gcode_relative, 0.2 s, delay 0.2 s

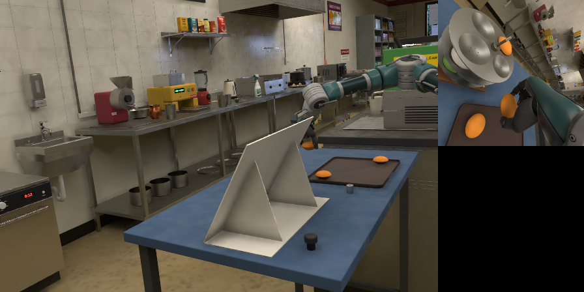R 605 -341 128, -16 -34 -93, 91 -41 0, 33, tips 15 14 124, 14 79 125, 7 44 68, -10 41 61, -21 40 55. Base. Camera 63 1018 440, 56 -80 -20, -83 -55 -9

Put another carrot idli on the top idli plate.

G91 G1 X21.5 Y34.0 Z15.9 A0.4 B0.2 C7.3 S17.5
